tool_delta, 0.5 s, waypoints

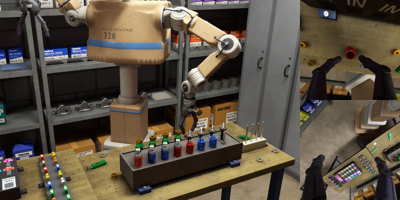R -539 220 1443, 0 100 0, 97 0 -25, 126, tips 0 -74 146, 0 74 147. L 197 705 1424, 0 100 1, -80 1 -60, 44, tips 0 31 146, 0 -30 146. Base. Camera 1582, 0 35 93, 100 0 0

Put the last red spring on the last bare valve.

R500500500 L501500529499501500499t500500500i500500500 B500500500
